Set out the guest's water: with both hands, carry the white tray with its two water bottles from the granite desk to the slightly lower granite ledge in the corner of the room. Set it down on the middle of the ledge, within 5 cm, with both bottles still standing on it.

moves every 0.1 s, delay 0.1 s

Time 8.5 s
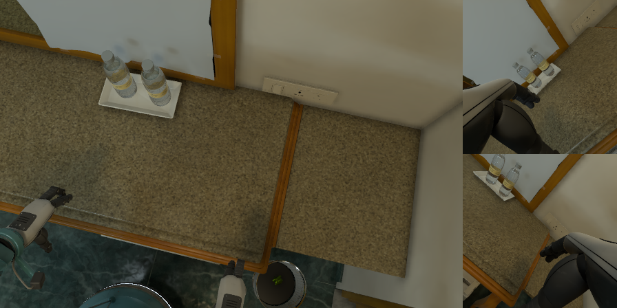C574 R499717241500600500523500597096t515488623i521606624m504606625e512694151 L404715278500600500477500403096t515512623i521394624m504394625e356719229

hold
Rt500499499i500502499
Rt500492497i500509496m500505498
Rt499485492i500516491m500513492
Rt500480487i500521485m500518487
Rt499484487i500514488m500517486
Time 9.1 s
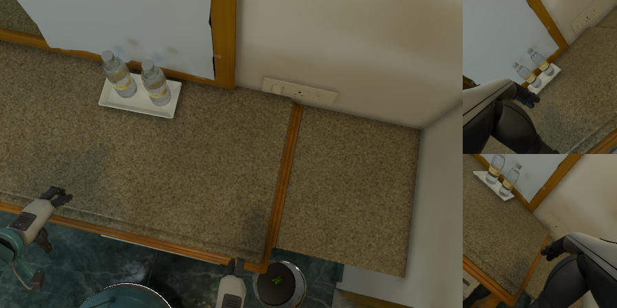C574 R499717241500600500523500597096t515480620i521612622m504612622e512694151 L404715278500600500477500403096t515512623i521394624m504394625e356719229

Rt500490491i500510490m500512491
Ri500506494m500506495
Rt501498498
Rt501501501i500499501m500499501 Lm500501500
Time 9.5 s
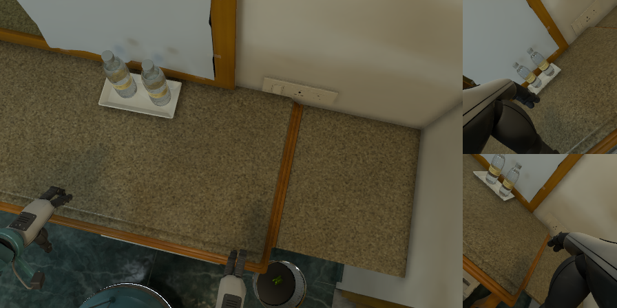C574 R499717241500600500523500597096t515464607i521629608m504630609e512694151 L404715278500600500477500403096t515512623i521394624m504394625e356719229

R500500501t500502501i500498501m500499500 L499501500501499500500t500494501i500506501m500506500
R499501502t500507504i500495503m500498501 L499502501504498501500t500489501i500511501m500512500e492501502
R498502503500499501500t500502501i500499501m500499500 L498503502507498501500t500488501i500512501m500512500e484502506
R497503505501499502500t500505503i500497502m500498501 L496504504510497502500t500488500i500512500m500512500
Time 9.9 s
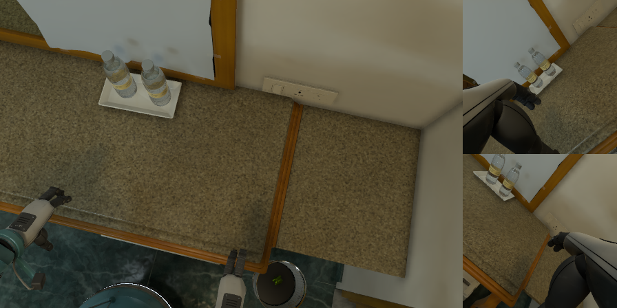C574 R499717241500600500523500597096t515466608i521627609m504629609e512694152 L404715278499600502478502402090t515506624i521401626m504400625e355720229

R495504508501498503500t500509506i500494504m500496502 L495506506512496503500t500488500i500511500m500512500
R494505509501498504500t500498499i500501500m500501500 L495508506515496504500t500488500i500510500m500512500
R493506511501497504500t500501501i500499501m500500501 L495510507516498506500t500488500i500511500m500512500e478504498
R492507514501497505500t500494496i500504498m500501501 L496511508516500508500t500489500i500511500m500512500e478502501
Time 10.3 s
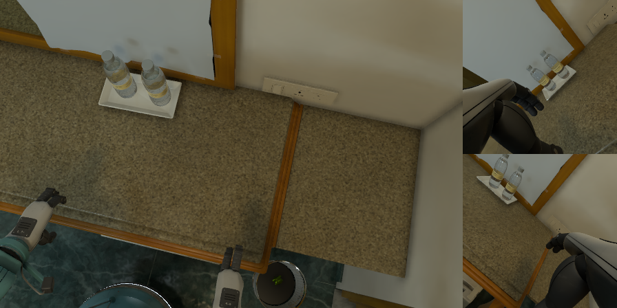C574 R497719244496600501521500598096t515472613i521623612m504626610e512695154 L402718281495598520483518403060t515491624i521416626m504416625e348721229

R490510518502496507500 L498511508513504509500t500490500i500512500m500512500
R487513523502495508500 L500510506507508509500t500491500i500513500m500512500
R485513523502495508500 L502506502498510506500t500490500i500506500m500505500
R487512522502495508500 L503500498489508501500t500491500i500506500m500505500
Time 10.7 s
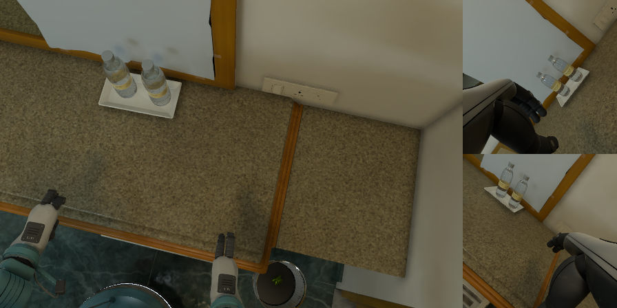C574 R492723252487599503515499599096t515467609i521627610m504627611e511698159 L401722285485591538474533409032t515478625i521431626m504432626e340722230

R489510518502496507500 L504493494484505496500t500496499i500506499m500503499
R491508515502497506500 L504490491483501493500t501487496i500513497m500508498
R492507512502497505500 L503489491485498492500t500498499i500502499m500501499
R493506510502498504500 L503488493486496491500t500492498i500503498m500502499
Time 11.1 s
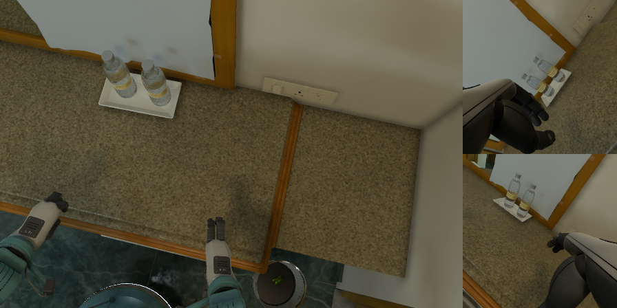C574 R487727260477597504509498600096t515467609i521627610m504627611e509701166 L403720282490597520468516407014t516468623i521441625m504438625e344721231

R495505508501498503500 L503489494489495492500t499505502i500494501m500498501e515496504
R497503506 L502491495492496494500e509496506
R498502504500499501500 L501494497494497496500e504496507
R498501503 L501496498496498498500e501496507
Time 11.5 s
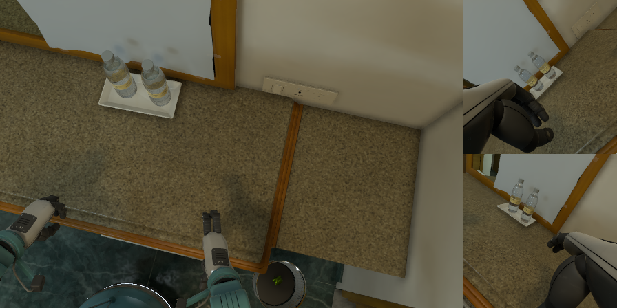C574 R485730264472596504506497600096t515467609i521627610m504627611e508703168 L404716279501600504475504403014t515467624i521439625m504438625e350719232

R499501501501500501500 L501498499499498499500e499498505
hold
hold
L500500501
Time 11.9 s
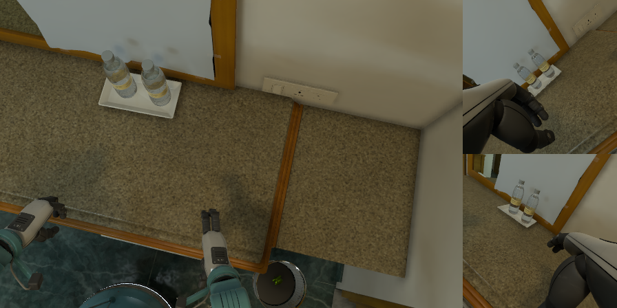C574 R484730264471596505505497600096t515467609i521627610m504627611e508704169 L404715278503600501477501403017t515469624i521437625m504438625e350718234

L500500503502501499500
L500501506504502499500
L499502509508503498500
L499503513512504498500
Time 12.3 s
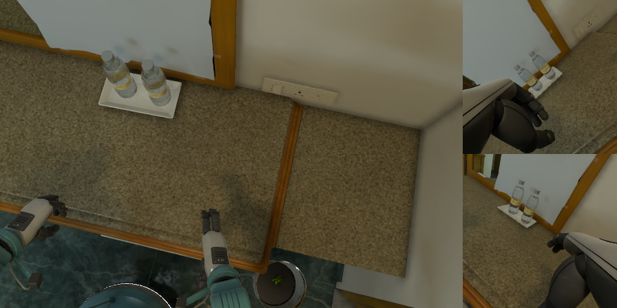C574 R484730264471596505505496600096t515467609i521627610m504627611e508704168 L404715279504600504476504403017t515469624i521437625m504438625e349719234

L499503516515505497500e471503499
L499504519516507496500e461499505
R500500501 L498505520517508496500e459499504
L497505520517509496500e462499498
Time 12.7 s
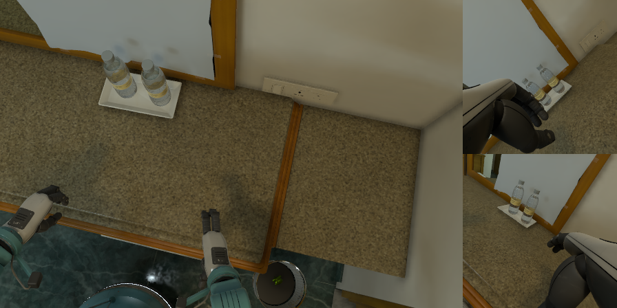C574 R484730264471596505505496600096t515467609i521627610m504627611e508704168 L404716287509597523470524408017t515469624i521437625m504438625e337720235

L497506519516510496500e464499495
L497505520516511496500e464496495
L496506520516512496500e465494496
L495505520515512496500e467492498
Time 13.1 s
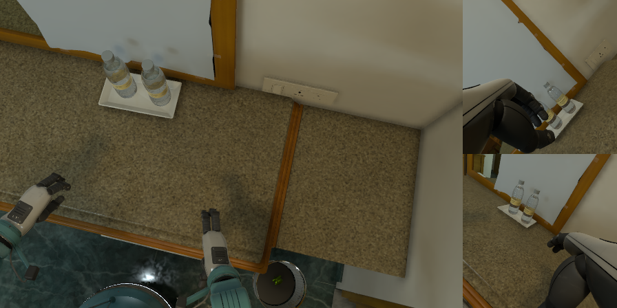C574 R484730264471596505505496600096t515467609i521627610m504627611e508704169 L404718296519588543459547422017t515469624i521437625m504438625e322719234

L494506519514513496500
L494507519513514497500
L493507519512515498500
L492506519512516498500
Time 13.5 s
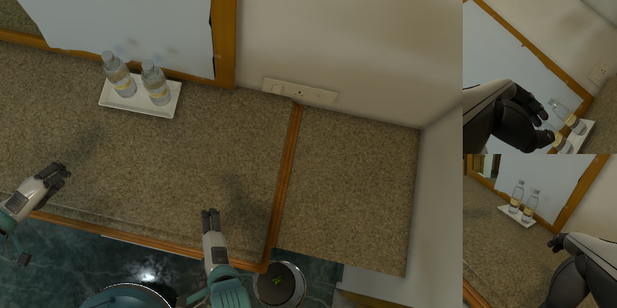C574 R484730265471596505505496600096t515467609i521627610m504627611e508704169 L402720305532577555449563442017t515469624i521437625m504438625e309715234

L490507518511517498500
L489508518509518499500
L487507518508519499500
L486507518506519500500
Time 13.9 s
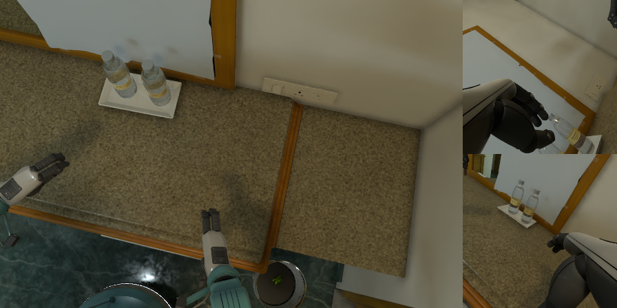C574 R484730264471596505505496600096t515467609i521627610m504627611e508704169 L399723313547567557439571466017t515469624i521437625m504438625e300707239

L484507518505519500500
L483507518504519501500
L481507518502519501500
L479507517500519502500
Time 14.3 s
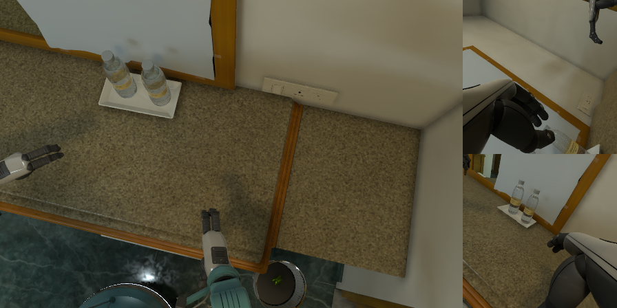C574 R484730265471596505505496600096t515467609i521627610m504627611e508704169 L393726320561563547433573490017t515469624i521437625m504438625e296694250

L478506516499519503500
L478505515498518503500
L481504512497515503500
L486503508497511502500
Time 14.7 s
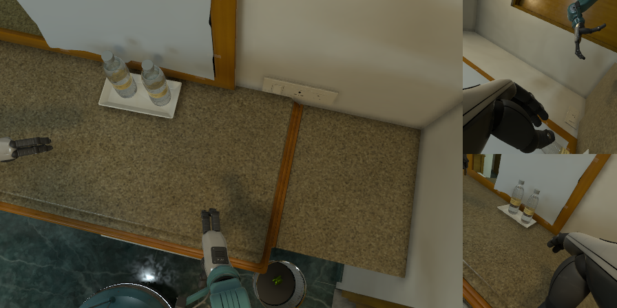C574 R484730265471596505505496600096t515467609i521627610m504627611e508704169 L384729326570565529430571508017t515469624i521437625m504438625e303687260

L491501505497507501500
L494501502498504501500
hold
hold
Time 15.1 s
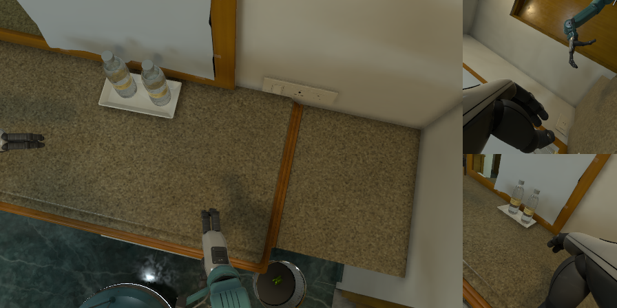C574 R484730265471596505505496600096t515467609i521627610m504627611e508704169 L379729328571567518430570514017t515469624i521437625m504438625e311685265

hold
hold
L500500501
hold
R500499500
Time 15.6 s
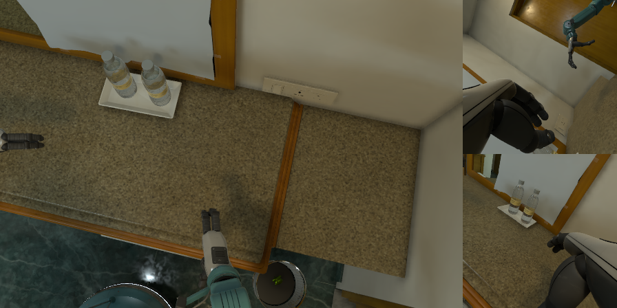C574 R484730265471596505505496600096t515467609i521627610m504627611e508704169 L379730329571568518430570514017t515469624i521437625m504438625e311685265

Re501502501 Le497503500
hold
Re503505502 Le492504500
Re504506503 L500499500e491504500
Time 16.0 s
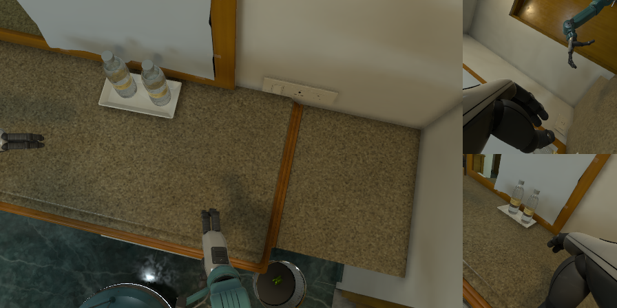C574 R484730264471596505505497600096t515467609i521627610m504627611e508705169 L379730329571568518430570514017t515469624i521437625m504438625e311686265

Re504507503 Le490506500
Re504507503 Le491505500
Re504508504 L499499500e490506501
Re505508504 Le490506501
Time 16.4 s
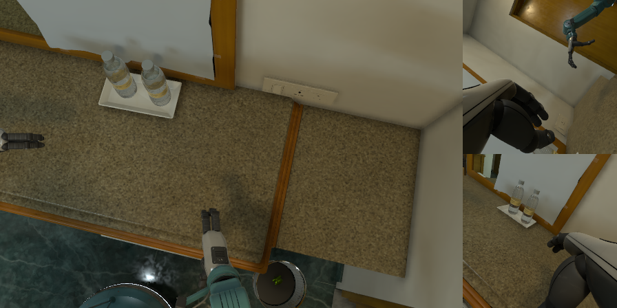C574 R484730265471596505505496600096t515467609i521627610m504627611e509707170 L379730329571568518430570514017t515469624i521437625m504438625e307688265

R500499500e505509505 Le490507501
Re506510505 Le490508501
Re506510506 L500499500e489509501
Re507511507 L500499500e490509501
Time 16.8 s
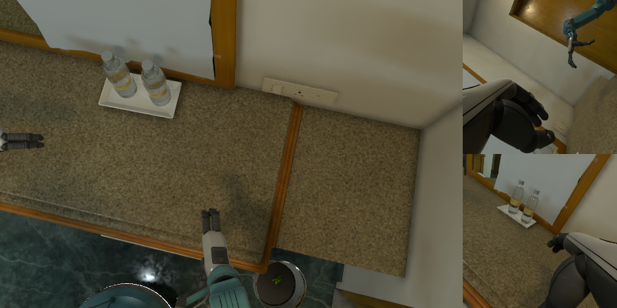C574 R484730264471596505506496600096t515467609i521627610m504627611e511711172 L379729329571568518430570514017t515469624i521437625m504438625e302691265

Re507511507 Le490509502
Re507512508 Le490510502
Re508512509 Le490511502
Re508512510 L500499500e490511502
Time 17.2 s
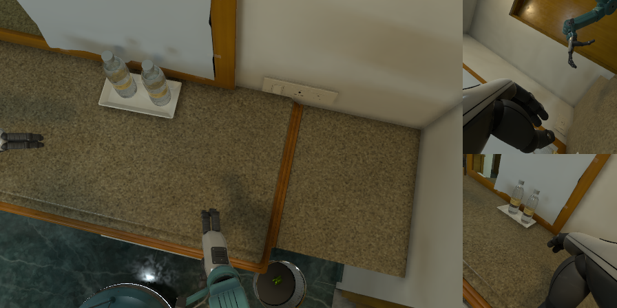C574 R484730264471596505506496600096t515467609i521627610m504627611e514716174 L379729329571568518430570514017t515469624i521437625m504438625e298694266

Re508512510 Le490512502
R500499500e508512510 Le491512502
Re508511511 Le492512502
Re508511511 Le492511502
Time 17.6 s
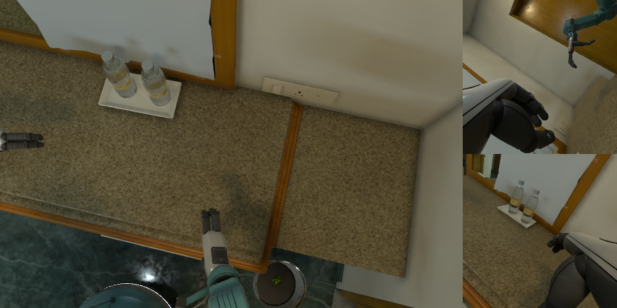C574 R484730264471596505506496600096t515467609i521627610m504627611e518721178 L379729329571568518430570514017t515469624i521437625m504438625e294699267

Re508511511 Le492511503
Re508511511 Le493512502
Re508509511 Le493512502
Re508509511 Le494512502
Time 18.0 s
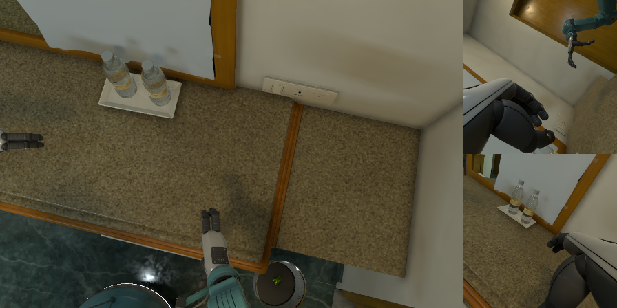C574 R484729264471596505505496600096t515467609i521627610m504627611e521726183 L379729329571568518430570514017t515469624i521437625m504438625e290704267

Re508508511 Le494512503
Re508508511 Le494512503
Re508508511 Le495513503
Re508507511 Le495513503
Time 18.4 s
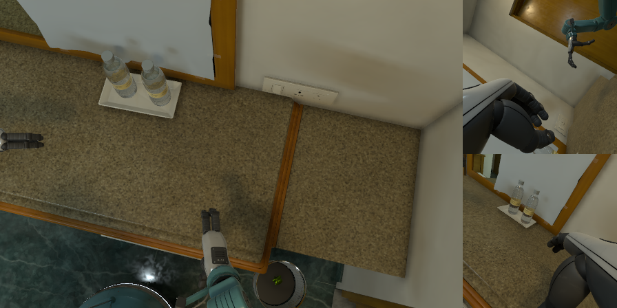C574 R484729264471596505505496600096t515467609i521627610m504627611e525729187 L379729329571568518430570514017t515469624i521437625m504438625e288709268

Re508506511 Le495513503
Re508506511 Le495513503
Re508505511 Le496514503
Re508504510 Le496514504
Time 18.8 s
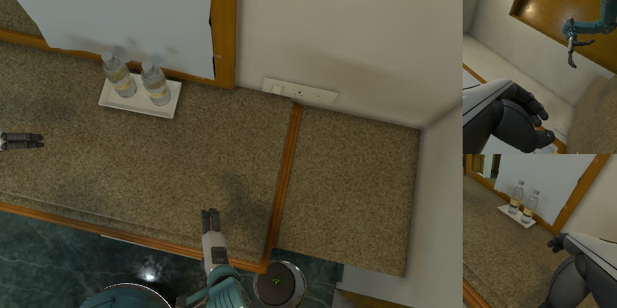C574 R484729264471596505505496600096t515467609i521627610m504627611e528732192 L379729329571568518430570514017t515469624i521437625m504438625e286715270

Re508504510 Le497514504
Re507503509 Le497515504
Re507502508 L500500499e497515504
Re507502507 Le497515504
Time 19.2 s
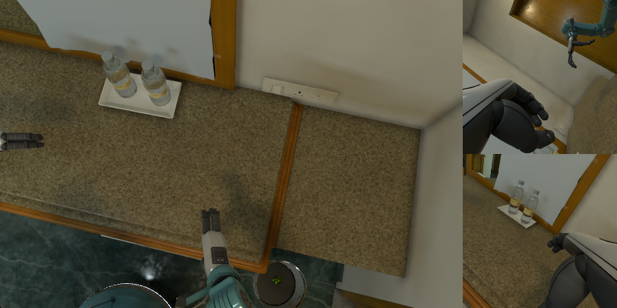C574 R484729264471596505505496600096t515467609i521627610m504627611e531734196 L379729329571568518430570514017t515469624i521437625m504438625e284721271

Re506502507 Le498515505
Re505502507 Le499515505
R500501500e504503507 L500500500e499514505
Re504505509 Le499514505
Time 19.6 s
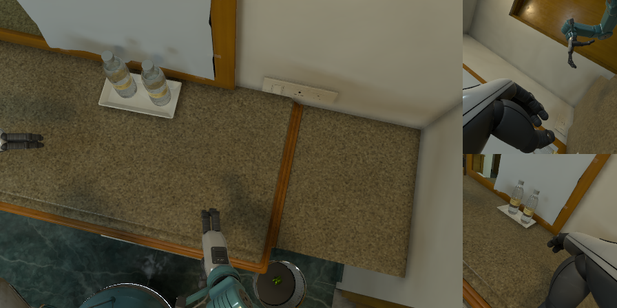C574 R484729264471596505505496600096t515467609i521627610m504627611e534734199 L379729328571568518430570514017t515469624i521437625m504438625e283727273

Re503508515 Le499516506
Re502509517 Le500514506
Re501509516 L500500500e500512505
R500500500e501508515 L500500500e500510504
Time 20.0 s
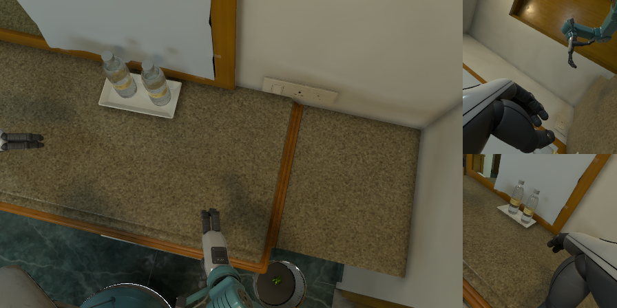C574 R484730264471596505505496600096t515467609i521627610m504627611e535737204 L379729329571568518430570514017t515469624i521437625m504438625e283733275

Re501508515 Le500509504
Re501507514 Le500508504
Re500505513
Re500505511
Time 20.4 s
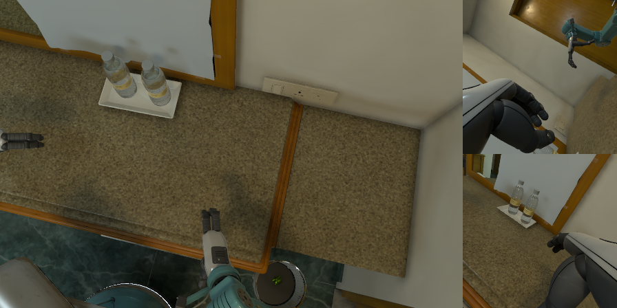C574 R484730264471596505505496600096t515467609i521627610m504627611e536740210 L379729329571568518430570514017t515469624i521437625m504438625e283737277

R500501500 L500501500
Re500503507 Le501506503
hold
hold
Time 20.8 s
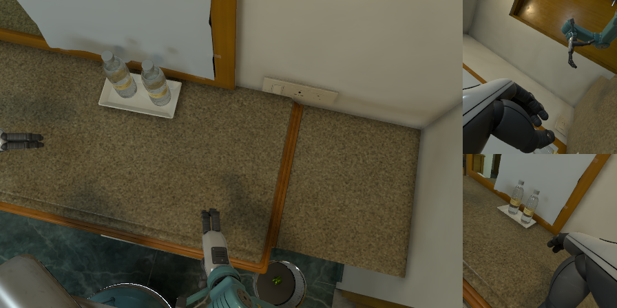C574 R484730264471596505505496600096t515467609i521627610m504627611e536742214 L379729329571568519430570514017t515469624i521437625m504438625e283739278

hold
hold
hold
L500506507
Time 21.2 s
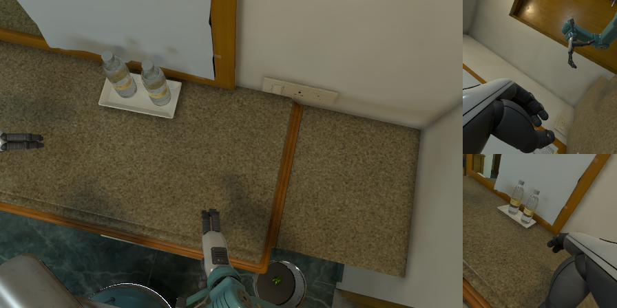C574 R484730264471596505505496600096t515467609i521627610m504627611e536742215 L379729329571568518430570514017t515469624i521437625m504438625e283739278

L499510515
L498517526501500500500
L497523535501499500500
L497528542501499501500
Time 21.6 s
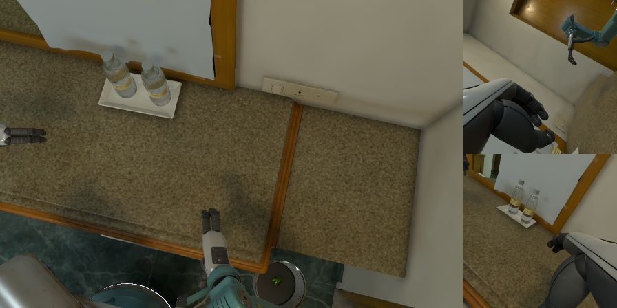C574 R484730264471596505505496600096t515467609i521627610m504627611e536742215 L378733335571568519430570514017t515469624i521437625m504438625e285741281

L497530546501499501500
L498531547
L498532547501498501500
L500533546
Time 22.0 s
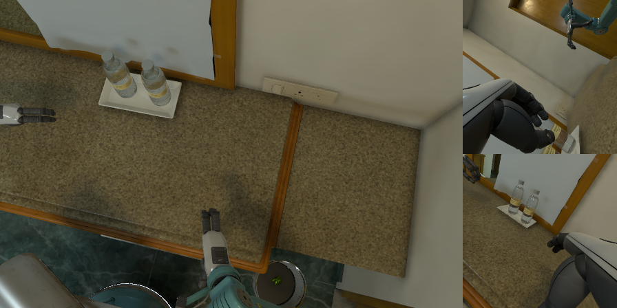C574 R484730264471596505505496600096t515467609i521627610m504627611e536742215 L377745353571568520430570515017t515469624i521437625m504438625e294745290

L504534545501498501500
L510535540
L517536534501498500500
L524532521
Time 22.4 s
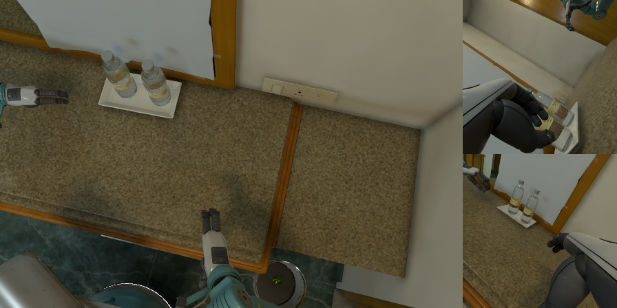C574 R484730264471596505505496600096t515467609i521627610m504627611e536742215 L379760372570568522429569514017t515469624i521437625m504438625e310750301

L529527510501499501500
R500500500 L524519503
L517513501
L508506500
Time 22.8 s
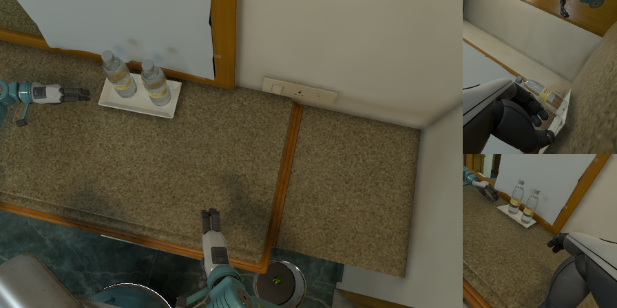C574 R484730264471596505505496600096t515467609i521627610m504627611e536742215 L389771377570568523429569514017t515469624i521437625m504438625e323754305

L503502500
hold
hold
L505505501
L510511502
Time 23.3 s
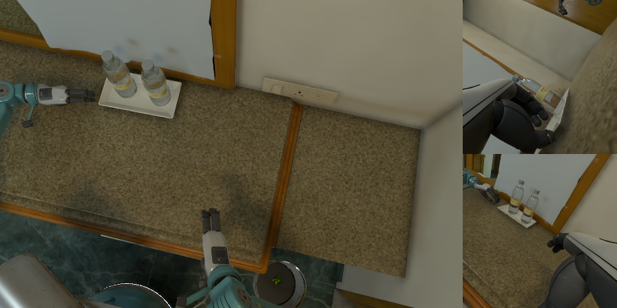C574 R484730264471596505505496600096t515467609i521627610m504627611e536742215 L392773377570568523428568514017t515469624i521437625m504438625e324755305

L514513502
L513512502
L513508501
L513505501
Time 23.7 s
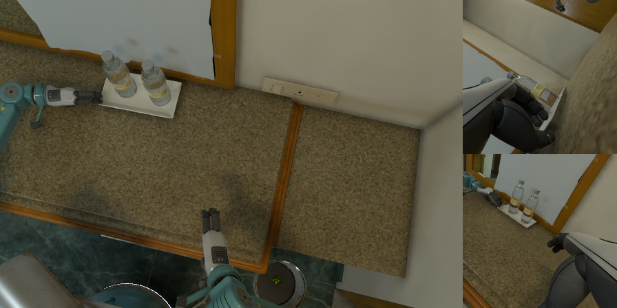C574 R484730264471596505505497600096t515467609i521627610m504627611e536742215 L397777378570568523429569514016t515469624i521437625m504438625e329757306

L514504501
L512504501t501500501i500501501m500502501
L508505500t501502501i500503501m500504501
L503506500i500505500m500505500
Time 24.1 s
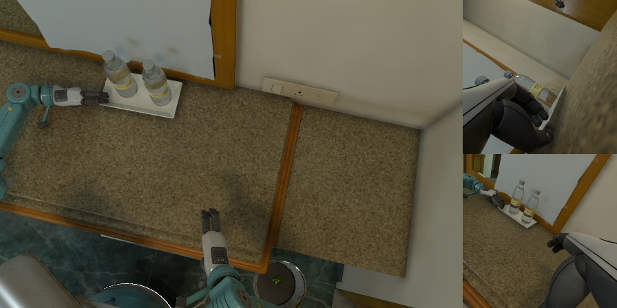C574 R484730264471596505505496600096t515467609i521627610m504627611e536742215 L401778379570568524428568514014t514467624i521437625m504438625e332757307

L499507500t501504501i500507500m500506500
L498507501i500506500m500506500
L499507501i500501499m500506499
Lt502501501i500505498m500501499
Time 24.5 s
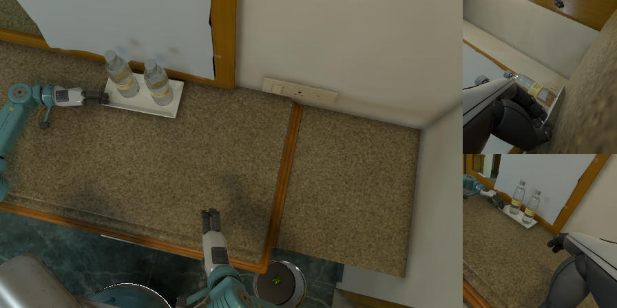C574 R484730264471596505505496600096t515467609i521627610m504627611e536742215 L401779379570568523429569514005t514463623i521442626m504445626e333757307

Lt502493498i499510496m500503498
Lt503486495i499515494m500506496
Lt502485494i499516494m500507496
hold
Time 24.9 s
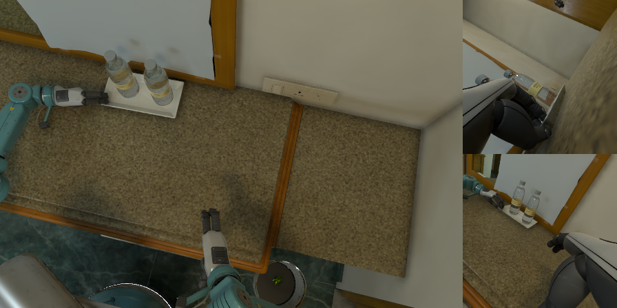C574 R484730264471596505505496600096t515467609i521627610m504627611e536742215 L401779379570567524429569514001t515461622i521444625m504446625e334757307

R499500501 L499505499i499514494
R497502505e500499502 L495504496
R493504511e500497503 L490503493500498501500
R488506520e499495508 L483502489500496501500
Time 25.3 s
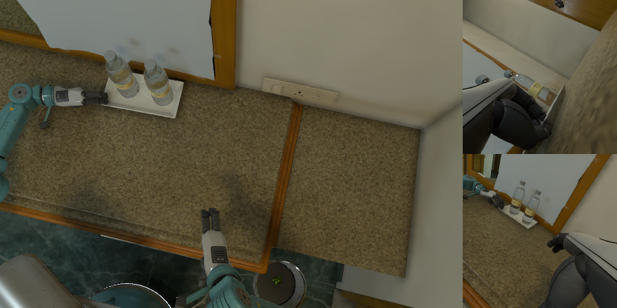C574 R484730265471596505505497600096t515467609i521627610m504627611e536742215 L401779378570567523429569514000t515460622i520445625m504446625e332758306

R483508528500499501500e496497520 L476500484500495501500
R478512536e493501532 L471500481499494500500
R475514542 L468500478499494500500
R472514545501500501500 L467500477500494500500t500487495
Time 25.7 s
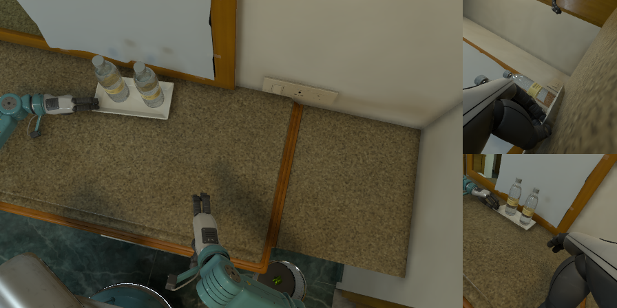C574 R477734276470595504504497600096t515467609i521627610m504627611e534741223 L393779373568568528428569509000t515460622i520446625m503446625e314760300

R472515545501499502500 L467500477500494500500
R472515546 L468500478500495500500
R472515546501500501500 L470500479500496500500
R472515546502500501500 L474500482500497500500
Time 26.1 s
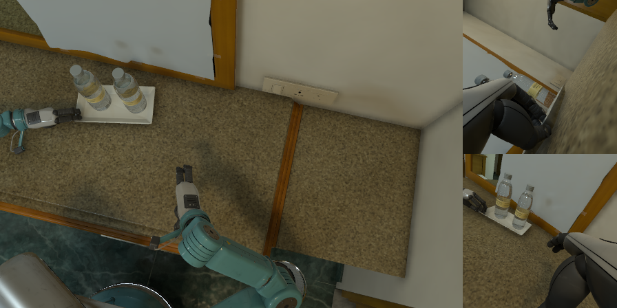C574 R466740295469595504503497600096t515467609i521627610m504627611e527744241 L380779364565568534427569503000t515460622i520446625m504446625e296760290

R473516545502499502500 L480500486499497500500
R473516546 L486500490
R473516546 L491500494t499486494
R473516546501500501500 L495500497500500500500
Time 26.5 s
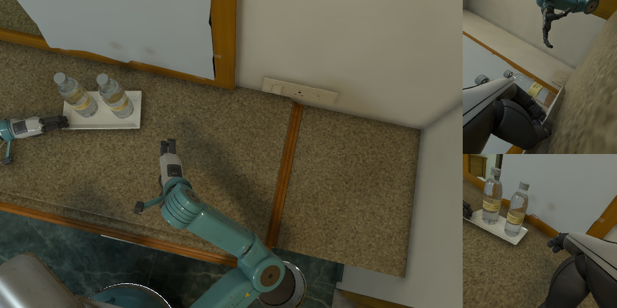C574 R454746315467594504502496600096t515467609i521627610m504627611e518747255 L372779358564568537427569499000t515460622i520446625m504446625e288759282

R474516546
R475516547501499502500
R475516547 L498500499
R477517546
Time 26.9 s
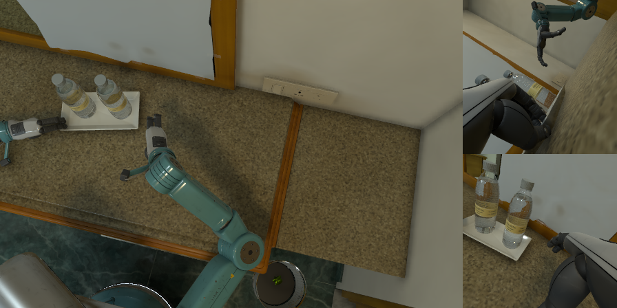C574 R443753334466594504501497600096t515467609i521627610m504627611e505749266 L371779358564568537428569499000t514460622i520446625m503446625e287759281

R478517545
R481517544502500501500
R484518543
R488518540
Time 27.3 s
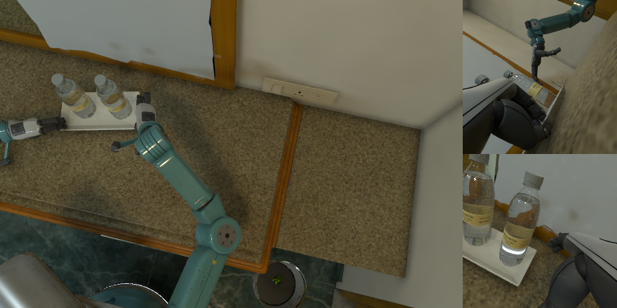C574 R434760353465593504500496600096t515467609i521627610m504627611e491749275 L371779358564568537428569499000t514460622i520446625m503446625e287759281

R490516535
R493512526 Lt498486494i500512495
R496507517
R499503508
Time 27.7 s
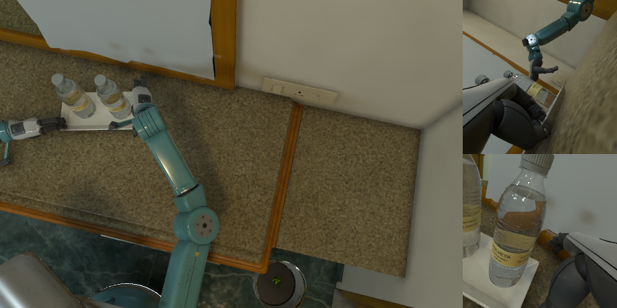C574 R430767367464593504500496600096t515467609i521627610m504627611e477747279 L371779358564568537428569499000t514460622i520446625m503446625e287759281

hold
hold
R497507501
R494515501
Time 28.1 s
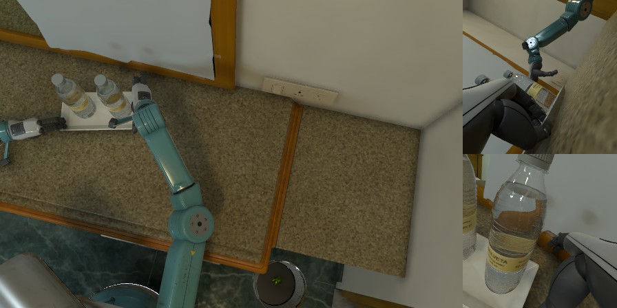C574 R430767370464593505501495600096t515467609i521627610m504627611e475747280 L371779358564568537428569499000t514460622i520446625m503446625e287759281

R492520501
R492520501500499500500e498507500
R493520501
R496518501
